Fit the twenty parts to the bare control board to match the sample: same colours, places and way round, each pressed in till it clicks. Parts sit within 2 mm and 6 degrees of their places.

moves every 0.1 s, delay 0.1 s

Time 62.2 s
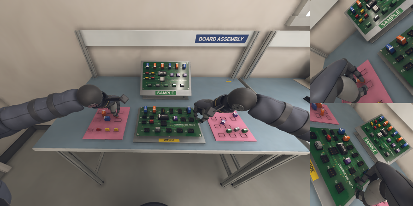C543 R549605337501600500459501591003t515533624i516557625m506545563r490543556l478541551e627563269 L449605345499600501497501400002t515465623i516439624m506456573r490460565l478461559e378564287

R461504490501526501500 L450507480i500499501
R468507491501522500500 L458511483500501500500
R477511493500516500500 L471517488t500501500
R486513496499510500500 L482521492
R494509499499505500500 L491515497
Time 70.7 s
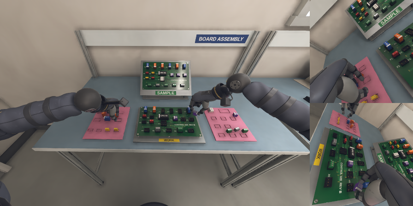C543 R548605350500600500409500541007t515531624i515561625m507545563r490542556l478542551e619566279 L449605340500600500501500400007t515469624i515436626m506457574r490460566l479461559e375564282

R475505501500470500500e475505525 L472507489500501500500
R479507501500475500500 L476511491
R485511500500483500500 L483517494
R491513500500489500500 L490521496
R497510500 L495514498
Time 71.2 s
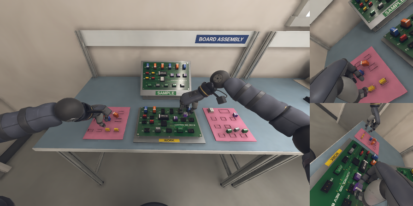C543 R538610350500600500400500502007t515531624i515561625m507545563r490542556l478542551e608569289 L438612336500600500500500400007t515469624i515436626m506456575r490460566l479461559e368561269

hold
hold
hold
R499505500 L501510500500501500500
R499511500 L502519500
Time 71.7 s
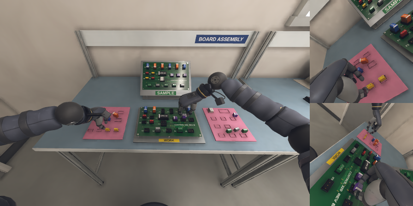C543 R538611350500600500400500501007t515531624i515561625m507545563r490542556l478542551e607570289 L437615335500600500499500400007t515469624i515436626m506456575r490460566l479461559e368561268

R499512500500499500500 L502520500
R500509500 L501515500t500497501i500505500
R500508500 L500509499i500506500
R500508499 L500504499t500496500i500506500
Lt500494500i501506500
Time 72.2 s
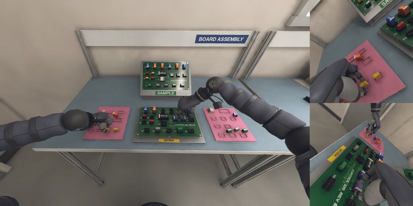C543 R538616350500600500400500500007t515531624i516561625m507545563r490542556l478542551e607573289 L438622335500600500499500400002t515466625i516442626m506456575r490460566l479461559e368563269

Lt500494500i501506500
R500501500 Lt500497500i500503500
R500498500 Lt501496498i501507497m500500499r500500499
R500498500 Lt501492496i502512495m500500497r500500497l500500498
Lt502487495i503515494
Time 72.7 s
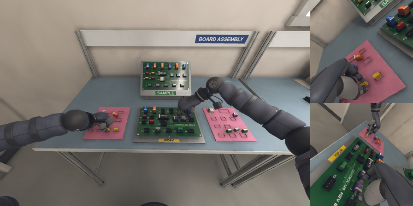C543 R538616350500600500400500500007t515531624i515561625m507545563r490542556l478542551e607572289 L438622335500600500499500400000t515464624i516445626m506456573r490460565l479461559e368563269

R500498500 Li502513495m500500497r500500497l501500497
Lm500500497r500500497
Rt500509497i501491497r500501500 L500499499t501488496m500500497r500500497l501499498
R500499500t500503499i500497499 L500493499m500500497r500500497l500500498
R500500500t500499500i500501500r500499500 L500486500
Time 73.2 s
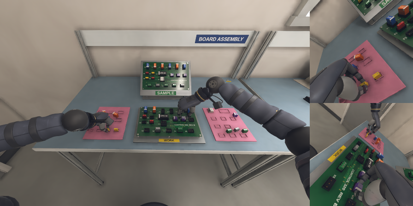C543 R538616350500600500400500500008t515531624i515561625m507545563r490543556l478542551e607572289 L438621335500600500499500400000t515463624i516445626m507456569r490460561l479460555e368563269

R500499500t500498500i500502500r500499500 L503479500m500500497r500499497l500500498
R500497500t500497500i500503500 L508474501
R500490500t500497500i500503500 L515472503m500500497r500499498l500499498
R501483499500501500500t500499500i500502500m500500501l500500501 L521473505e510499524
R507480498500504500500m500499505r500498503l500499503 L526481505m500500497r499499499
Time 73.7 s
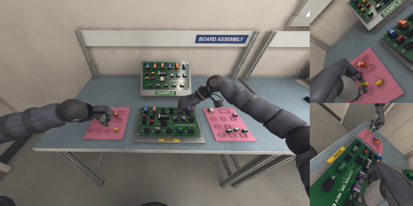C543 R538613350500600500400500500013t515527624i515565625m507545563r490542556l478542551e607572289 L442609336500600500499500400000t515463624i516445626m507456565r490459558l479460552e369562272

R516481497500508500500i500501500m500498507r500499506l501497504 L530489505
R529486495500514500500m500498505r500499505l500499504e525490479 L532495506m500499499r500499499l500499499
R541492492500521500500m499498504l500499502e533489469 L532498506
R554496489499527500500m499499503r500500502l500500502 L532500506
R561498487500531500500r500500502 L532500506t502488496r499499499
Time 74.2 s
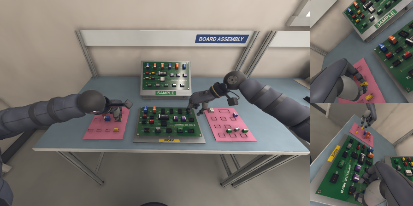C543 R556605346500600500405500532012t515527624i515567625m506542571r490540562l478539556e622566276 L460605340500600500499500400000t515463624i516445626m507455563r490458556l478459551e382566292

R563499487500532500500m500501502r500500502l501500502 L532500505
R563500487500532500500r500500502 L532500505
R563501487500532500500r500500502l501500502 L531501506
R562503487500532500500m500501501r500500502 L530502506
R556506489500529500500m500501501l500500502 L528504505
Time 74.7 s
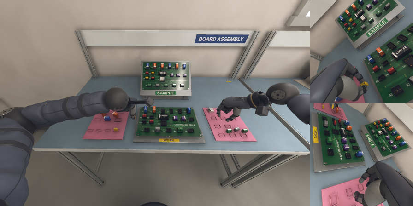C543 R586605340500600500436500577012t515527624i515567625m506543573r490540565l479539558e634563253 L475605343500600500499500400000t515463624i516445626m507455563r489457556l478458551e394569304

R547511491499524500500m500501501 L523507504
R532517494499517499500 L516512503
R520521496500511499500 L510514502e509504504
R509514498 L504509501
hold
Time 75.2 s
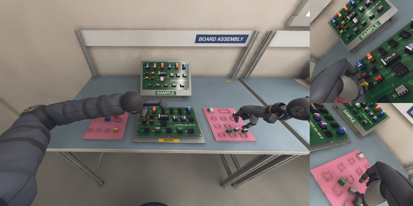C543 R606613337500600500466500594013t515527624i515567625m506543574r490540566l478539560e638561238 L485610344500600500499500400000t515463624i516445626m507455563r489457556l478458551e405572310

R500500499500500500500
hold
R500502500 L500501500500499500500
R499509500 L501506501500496500500
R499517499 L501511501500494500500
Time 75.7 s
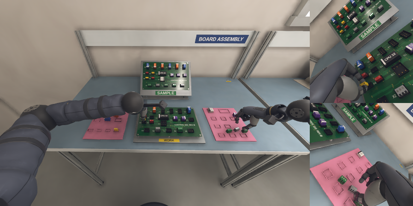C543 R606614337500600500466500594013t515527624i515567625m506543574r490540566l478539560e638561238 L485611345500600500500500400000t515463624i516445626m507455563r489457556l478458551e405573310

R500519499 L501511501500496500500
R500516500t500504500i500496500 L500509500
R500510500t500505500i500495500 L500509499
R500504500i500495500 L500508500
Rt500504500i500495500 L500505500
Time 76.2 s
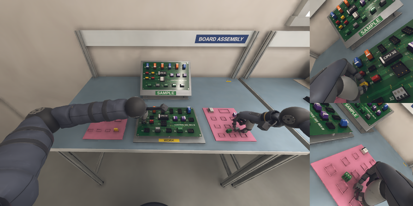C543 R606622337500600500466500594006t515531624i516562626m506544574r490540566l478539560e638563239 L485616345500600500505500400000t515463624i516445625m507455563r489457556l478458551e406576310

Rt500504500i500495500 L500502499
R500500500t500504500i501495500 L500500499
Rt500502499i501497499 L500497500
Rt500506498i501493498m500500499r500500498l501500499
Rt501511496i502489496m500500497r500500497l501500497
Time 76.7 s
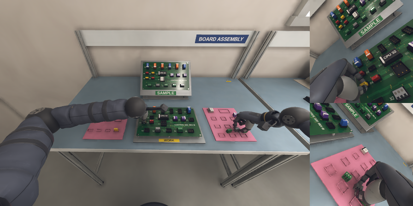C543 R606622336500600500466500594003t515533624i516559626m506544574r490540566l479539560e638563238 L485616345500600500505500400000t515463624i516445626m507455563r489457556l478458551e406576310

Rt501513496i502488496
Rt501513496i502487495m500500497r500500497l501500497
R500499500m500500497r500500497 Lt502491497i502510496
R500493500m500500497l500500498e501494499 Lt501497499i501503499
R499486499t502513496m500500497r500500497l500500498 Lt500501500i500499500
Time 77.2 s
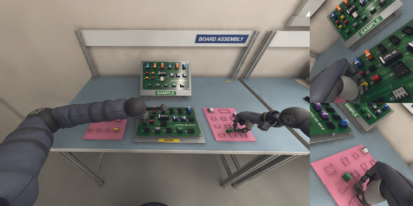C543 R606622336500600500466500594002t515534624i516558625m506544569r490540561l479539556e638563239 L485616345500600500505500400000t515463624i516445626m507455563r489457556l478458551e406576310

R494478499500501500500 Lt500502500i499498500
R486474499500503500500i502488496m500500497r500501497l500501498 L500496499t500503500i499497500
R474472498500505500500 L500490499t500503500i499497500
R462473497500506500500m500500497r500501498l500501498 L499484500t500503500i499497500
R452481497500507500500 L493480498t500503500i499495500m500502503r500500503l500501504
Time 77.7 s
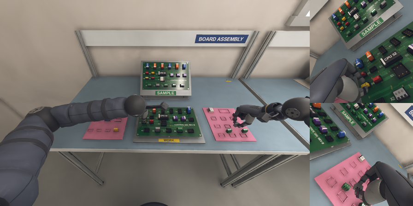C543 R595608335500600500472500596002t515534624i516558626m507544565r490541558l479540552e638560240 L485612345500600500505500400005t514468624i516441626m507455563r489457556l478458551e406574310

R445489497500509500500 L486480496m500501503r500501504l500501503
R442495496500510500500m500501498r500501499l500501499 L474486494500501500500i500497500m500501507r500502507l501502506e475488488
R442498496500510500500 L462492491500502500500m500500504r500501504l501500503e464488478
R442501496499509500500 L451497488500503500500r500499503l500500503e453490465
R443502496499509500500r499502499 L446501486499503500500m500500502r500500502l500500502e448490455
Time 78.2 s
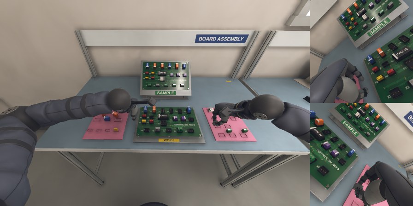C543 R565605333500600500489500599002t515534624i516558626m507545562r490542556l478541551e631564259 L469605341500600500502500400008t514470624i515436626m507456569r490459563l478460557e391568301

R449504496500508500500 L449506487499502500500
R457507496500507500500e475510538 L457511489500502500500m499500502r500500502
R470512497500505500500e480508527 L470517492m499500502r500500502l501500501
R482513499500503500500 L482520495500501500500m500500502
R492509500500502500500 L492514498m500500502r500501501
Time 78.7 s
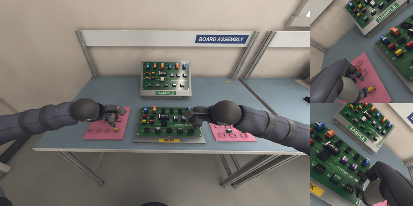C543 R545609332500600500500500600002t515534624i516558626m507545562r490543556l478542551e621569277 L449612336500600500499500400008t514470624i516436626m506457572r490459566l479460559e374565280

R498504500 L498505500m500500502
hold
hold
R500505500500502500500 L501509499
R500511500500505500500 L502519499
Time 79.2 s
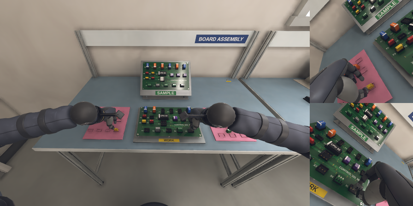C543 R544611332500600500502500600002t515534624i516558626m507545562r490543556l478542551e619570277 L449615335500600500499500400008t514470624i516436626m506457574r490460566l479460559e373566279

R500512500 L502520499
R501510500 L501516500t500496500i500505500
R501508500 L500509500i500506500
R500507500t503513496 L500504500t500496500i500506500
R500505500 Lt501496500i501507500
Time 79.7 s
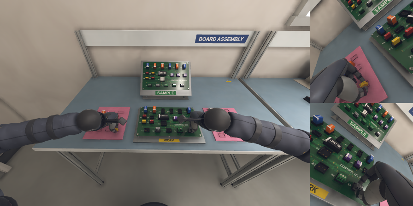C543 R544616332500600500505500600002t515534624i516558625m507545562r490543556l478542551e619573277 L449622335500600500499500400001t515466624i516442626m506457574r490460566l479460559e374569280

R500503500 Lt501496500i501506500
R500500500 Lt500496500
R500498500 Lt500497499i501507498
R500497500 Lt501493497i502511495m500500498r500500498l500500498
Lt501488496i502515494m500500497r500500497
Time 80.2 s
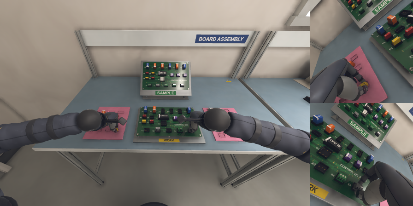C543 R545616332500600500505500600002t516534624i517558626m507545562r490543556l478542551e619573277 L449622335500600500499500400000t515464625i516445627m506457574r490460566l479460559e374569279

Lt501487495m500500497l501500497
Lm500500497r500500497
Rt502510497i501491497 L500499499m500500497r500500497l501499498
R499499499t501503499i500497499 L500493499m500500497l500500498
R499500499t500499500i500501500 L500486499m500500497r500500497l500500498
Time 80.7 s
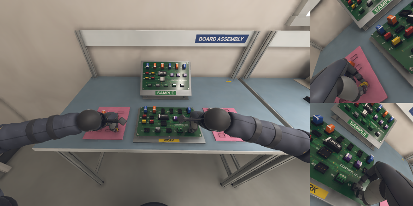C543 R544616332500600500505500600003t516533624i516558626m507545562r490543556l478542551e619573277 L449621335500600500499500400000t515463624i516445626m506456569r490460561l479460555e374568279

R500499499t500498500i500502500 L502478501
R500497500t500497500i500503500 L506474502t502489497m500500497r500499497l500499498
R500490500t500496500i500503500 L512472505
R501483500i499504500m500500501 L518474507m500500497r500499498l500499498e514495523
R507480503500501500500t500496500i499506500m500500502r500499502l500499501 L523481509
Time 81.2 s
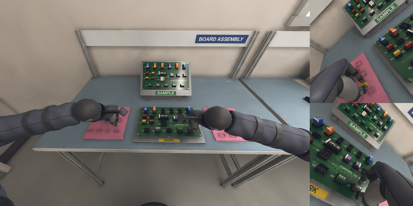C543 R545612332500600500505500600010t515529624i516563626m507545562r490543556l478542551e619571278 L454608337500600500499500400000t515464624i516446626m506456565r490459558l478459552e377566286

R514480506t500497500m500499507r500498506l501498505 L526489510
R526486510500502500500m500499505r500499504l500499504e514487486 L527495510t502488496m500499499r500499499l500499499
R537492515500502500500m500499507r500499506l500499503 L527498510
R547496519500503500500m500500505r500499505l501498503 L527500510
R554498522500503500500m500500505l501499503 L527500510r500499499
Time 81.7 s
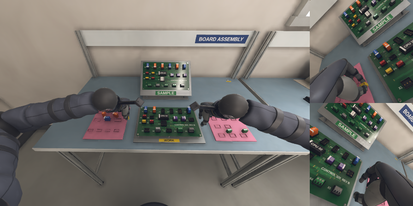C543 R560605339500600500509500600014t515526624i515568626m507543571r490541563l478539556e626566270 L468605343500600500499500400000t515463624i516446626m506455563r490458556l478458551e390568300

R557499523500503500500 L527500510
R557499523500504500500r500500501l500500501 L527500510
R556500523500504500500l500500501 L526500511
R556500523500504500500l500500501e506493489 L526500511
R557501523501504500500 L526501510
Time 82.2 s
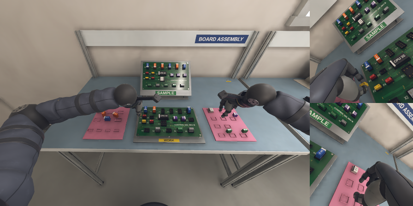C543 R591605351500600499516501599014t515526624i515568626m507544574r490540566l478538559e631563260 L483605349500600500499500400000t515463624i516446626m506455563r490457556l478458551e403570310

R556502523501503500500 L526502510
R550507520500503500500 L524504509
R542511517501503500500 L520507508e519501508
R529517512501502499500 L514512505e513502505
R518520507 L508513503
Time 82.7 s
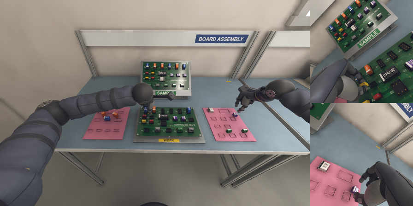C543 R615610362500600500520500598014t515526624i515568626m507544574r490540566l478539559e631564260 L494608353500600500499500400000t515463624i516446626m506455563r490457556l478458551e414571315

R507514503 L503509501
hold
R499500500
hold
R500502500 L500501500500499500500
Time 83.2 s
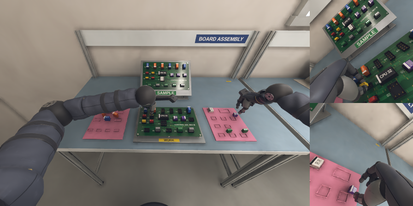C543 R617613363500600500521500598014t515526624i515568626m507544574r490540566l478539559e631565260 L495610354500600500499500400000t515463624i516446626m506455563r490457556l478458551e415573315

R500510499 L501506501500495500500
R499518499 L501511502500492500500
R499519499 L501511501500494500500
R500515500t500504500i500495500 L500510500
R500509500t500505500i500494500 L499509500
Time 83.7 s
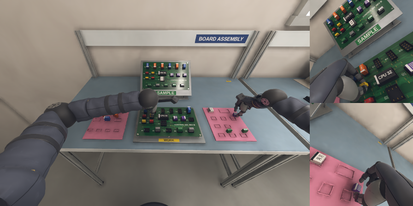C543 R617621362500600500521500598013t515527624i515567626m507544574r490540566l478539559e630568260 L495615354500600500507500400000t515463624i516446626m506455563r490457556l478458551e417575315

Ri500494500 L499507500
R500501499t500504500i501493500 L500504500
Rt500504500i501493500 Lt503488496
Rt499500500i500497499 L500500500
Rt500505498i501494497m500500499 L500498500
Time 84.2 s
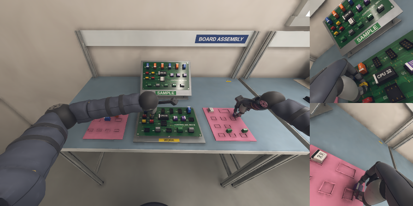C543 R617622362500600500521500598006t515531625i516560626m507544574r490540566l478539559e631568260 L495616354500600500507500400000t515463624i516446626m506455563r490457556l478458551e418576315

Rt501510497i502489496m500500497r500500497l501501498 L500498500
R500500500t501514496i502487496l501501497
Rt501513496m500500497r500500497
Rt501513496m500500497r500500497l501501498
R500499500m500500497l501501498 Lt503491497i502510496
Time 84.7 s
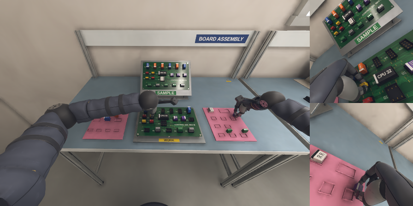C543 R617622362500600500521500598004t515532624i516559626m507544570r490541562l479540556e631568260 L495616354500600500507500400000t515463624i516446626m506455563r490457556l478458551e418576315

R500493500m500500497r500500497l500500498 Lt501497499i501503499
R499486500m500500497l500500498 Lt500501500i500499500
R494478498m500500497r500501497l500500498 Lt500502500i499498500
R487473497500499500500e502489499 L500497500t500503500i499497500
R476472496500498500500m500500497r500501498l500501498e501488502 L500490499t500503500i499496500
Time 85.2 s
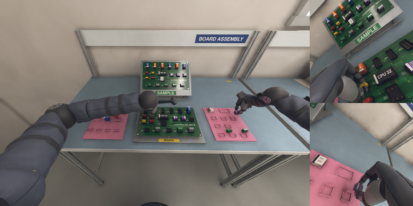C543 R615615362500600500521500598004t515532624i516559626m507544566r490541558l479540553e631567260 L495616354500600500507500400001t515466624i516444626m506455563r490457556l478458551e417576315

R465474494499497500500 L499483499t500503500i499496500m500500501
R455481492499496500500m500501498r500501498 L493480501500502500500t500507500i499491499m500501505r500503503l500501501
R450489491500495500500 L484481502500504500500t500505500m500501504r500502506l500502503
R447495491500495500500 L471485503500508500500m500501507r500501504l500501505
R446498491500496501500 L459491504499512500500r500500506l501501503e455490480
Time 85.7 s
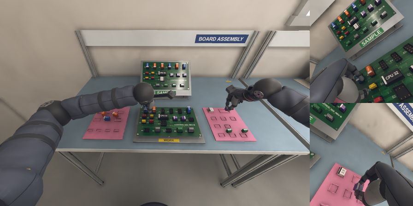C543 R591605357500600500513500599005t515532624i516559626m507545563r490542556l478541551e629564264 L489606355500600500501500400012t514473624i515434625m506457568r490460560l478460554e410571313

R446500491500496500500 L447496506499516500500m500500505r500500505l501502504e443489469
R447500490499495500500 L440498507500518500500l501501504e440489460
R447500490499495500500 L438500507500519500500m500500502
R448502491500496500500 L439502507500519500500r500500501l500500502
R453505491500496501500e484503521 L445506507500517500500
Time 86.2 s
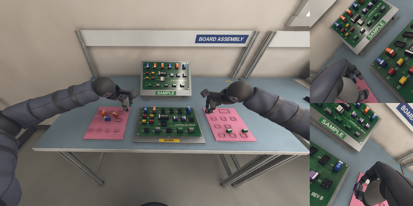C543 R565605353500600500506500600005t515532624i516559626m507545563r490542556l478541551e624565272 L461605358499600500472500404013t514473624i515433625m507457573r490460565l479461559e387567297

R461508493500496501500 L453511505500514500500
R473511495 L467517504500510500500
R483514496499498500500 L480521503500506500500
R492509499 L491515501500503500500
hold
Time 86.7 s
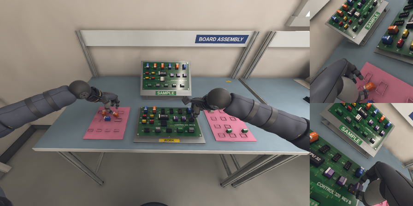C543 R549611349500600499500501600005t515532624i516559626m507545563r490542556l478541551e617569280 L442613360500600500453500412013t514473624i515433625m507457574r490460566l478461559e374565281

hold
hold
hold
R500506501500501500500 L500509500
R500512502500502500500 L501517500
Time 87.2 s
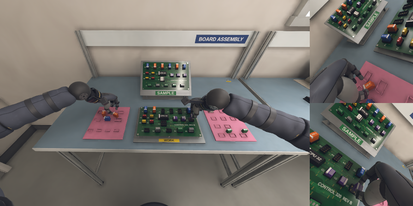C543 R549611350500600500501500600005t515532624i516559626m507545563r490542556l478541551e617569281 L442615360500600500453500412013t514473624i515433625m507457573r490460566l478461559e374565281

R500513501t502512496r500501500l500501500 L501518500
R500510500 L500514500t500497500i500503500
R501508500 L500508500t500496500i500504500
R500507500 L500503499t500496500
R500505499 Lt500496500i500504500
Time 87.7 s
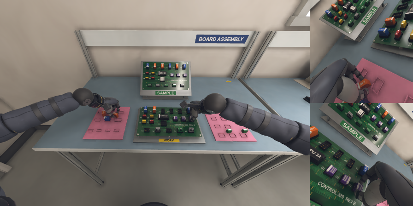C543 R549616350500600500502500600005t515532624i516559626m507545563r490543556l478542551e616572280 L442621360500600500453500412008t515470624i515436625m507457574r490460566l478461559e375567281

R500503499500500500500 Lt500497500i500504500
R500500500 Lt500497500i500504500
R500498500 Lt500496500i500504500
R500498500 Lt500499500i500501500
L500500500t501495498i501506498m500500499r500500499l501500499
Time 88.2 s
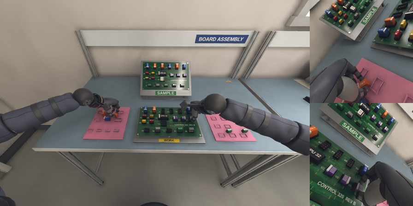C543 R549616350500600500502500600005t516532624i516559626m507545563r490543556l478542551e616572280 L442621360500600500453500412003t515467625i515439626m507457574r490460566l478461559e374567281

Lt502490496i502510496m500500497r500500497l501500497
Lt502488496i502511496
Rt502510498i502491497 L500499500m500500497r500500497l501500497
Rt501503499i501497499 L500493500t501488497m500500497r500500497l501500497
Rt500499500i500501500 L501486500m500500497
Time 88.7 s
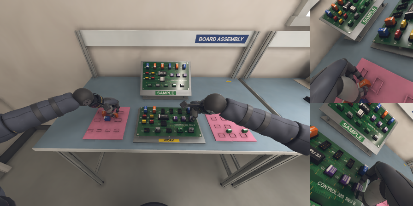C543 R549616350500600500502500600006t516531624i516559626m507545563r490543556l478542551e616572280 L442620360500600500453500412002t515466624i516441625m507457570r491460562l480461555e374567281

Rt500498500i499502500 L505479500500502500500m500500497r500500497l500500498
R500497499t500497500i499503500 L511474500500505500500
R500490499t500497500i499503500 L521472501500510500500i502511496m500500497r500499497l500499498
R501484500i500503500 L530473502500514500500e512493520
R507480499t500499500i500504500m500501503r500500503l500500502 L538480503500517500500m500500497r499499498e517496525
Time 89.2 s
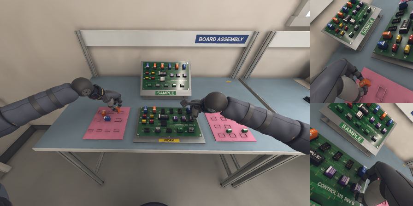C543 R549612350500600500502500600012t515527624i515563626m507545563r490543556l478542551e617570281 L451607361500600500442500419002t515466624i516441625m507457565r491459558l479460552e378564287

R515480496500499500500m500500505r500500504l501498505 L543488503500519500500
R528485493500498500500m499498508r500499504l501496504e519488480 L546496503500521500500m500499498r499499499l500499499
R541492491500497500500m499499505r500496505l501498505e525488469 L546499503500521500500
R552496488500497500500m499501503r500497504l500500503 L546500503500521500500
R559498486500496500500m500500502r500498503l500501503 L546499503500521500500m500499500r500499499l500499499
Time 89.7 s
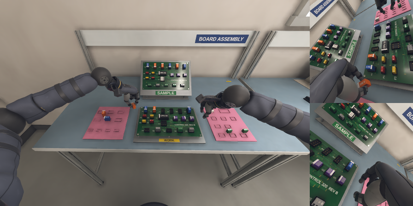C543 R566605346500600500498500600013t515527624i515567626m506544570r490540563l479539558e627565268 L475604363499600500416500446002t515466624i517441625m507456563r490458557l479459551e392566302

R562499485500496500500m500500502r500500502l500500502 L546499503500521499500
R562500485500496500500m500500502 L546500503500520499500
R562501485500496501500m500500502r500501501 L545501503500520500500
R561503486500496500500r500501501 L544501503500520500500
R555506487500497500500 L540504503500518499500
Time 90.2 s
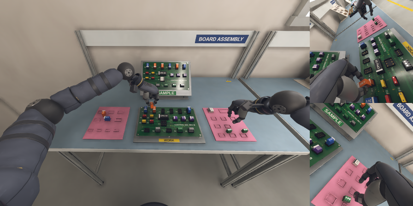C543 R600606338500600500491500600013t515527624i515567626m506544573r490540565l479539559e637560242 L499604365500600500402500482003t515466624i517441625m507455563r490458556l478458551e414569315

R546511489500497500500m500500501 L534507502501516499500
R532517492 L524511501501511500500
R520520495500499500500 L514513501500507500500
R509514498 L506510501e508501502
hold
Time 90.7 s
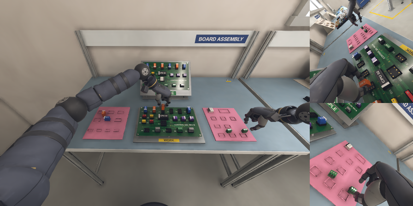C543 R615613335500600500488500599013t515527624i515567626m506544574r490540566l479539559e638559233 L511610365500600500400500501003t515466624i517441625m507455563r490458556l478458551e427571319

hold
hold
hold
R500500500
R500505500 L500503500500499500500
R499514499 L499509501500496500500
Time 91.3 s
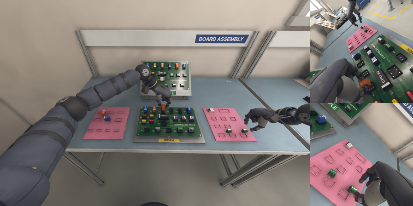C543 R615614335500600500488500599013t515527624i515567626m506544574r490540566l479539559e639559233 L511610365500600500400500501003t515466624i517441625m507455563r490458556l478458551e426571319

R499519499 L498511501500496500500
R500518499 L499510501500498500500
R500513500t499504500i500493499 L500508500
R500507500 L500508500t503489496i501510497r500499500
Rt500504500 L500506500
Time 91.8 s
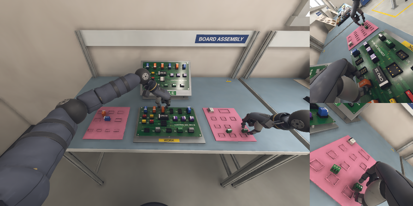C543 R615622335500600500488500599009t515529624i515563625m506544574r490540566l479539559e638561234 L510615366500600500400500496003t515466624i517441625m507455563r490458556l478458551e426573318

Rt500504500i500496500
L500501500
Rt500504500i500496500 L500498500
Rt500502499i500498499 L500497500
Rt501507498i501493498m500500498r500500498l500500498
